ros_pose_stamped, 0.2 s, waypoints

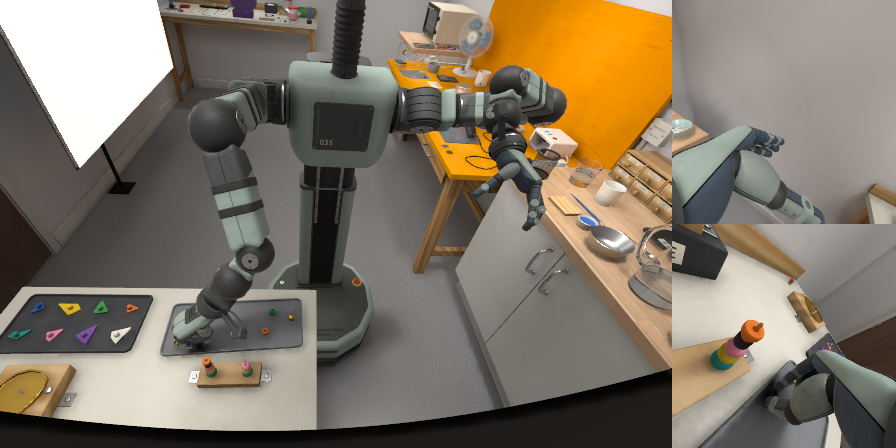R 533 -310 17, -1 1 -100, 24 -97 -1, 2, tips 13 28 104, 14 49 105, 5 37 57, -8 34 51. L 456 261 351, 60 -61 -52, -68 -73 8, 81, tips 13 10 103, 18 -89 104, 3 -89 105, -11 -90 102. Base. Camera 861 -95 682, -72 11 -68, 7 99 9
right_pose: {position: {x: 0.5330, y: -0.3096, z: 0.0165}, orientation: {x: -0.993, y: -0.121, z: 0.003, w: 0.004}}
right_gripper: {position: 0.0024}
right_thumb: {thumb_x: 0.0127, thumb_y: 0.0277, thumb_z: 0.1043}
right_index: {index_x: 0.0137, index_y: 0.0486, index_z: 0.1052}
right_middle: {middle_x: 0.0052, middle_y: 0.0368, middle_z: 0.0574}
right_ring: {ring_x: -0.0082, ring_y: 0.0340, ring_z: 0.0512}
left_pose: {position: {x: 0.4564, y: 0.2609, z: 0.3507}, orientation: {x: 0.817, y: -0.300, z: 0.445, w: 0.210}}
left_gripper: {position: 0.0806}
left_thumb: {thumb_x: 0.0126, thumb_y: 0.0103, thumb_z: 0.1033}
left_index: {index_x: 0.0177, index_y: -0.0890, index_z: 0.1043}
left_middle: {middle_x: 0.0034, middle_y: -0.0895, middle_z: 0.1053}
left_ring: {ring_x: -0.0106, ring_y: -0.0901, ring_z: 0.1021}
base: {forward: 0.0000, left: 0.0000, turn_left: 0.000}

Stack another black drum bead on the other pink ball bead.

right_pose: {position: {x: 0.5332, y: -0.3094, z: 0.0225}, orientation: {x: -0.993, y: -0.121, z: 0.003, w: 0.004}}
right_gripper: {position: 0.0000}
right_thumb: {thumb_x: 0.0135, thumb_y: 0.0330, thumb_z: 0.1028}
right_index: {index_x: 0.0145, index_y: 0.0435, index_z: 0.1037}
right_middle: {middle_x: 0.0051, middle_y: 0.0368, middle_z: 0.0564}
right_ring: {ring_x: -0.0083, ring_y: 0.0345, ring_z: 0.0501}
left_pose: {position: {x: 0.4565, y: 0.2608, z: 0.3507}, orientation: {x: 0.817, y: -0.300, z: 0.445, w: 0.210}}
base: {forward: -0.0001, left: 0.0000, turn_left: 0.000}
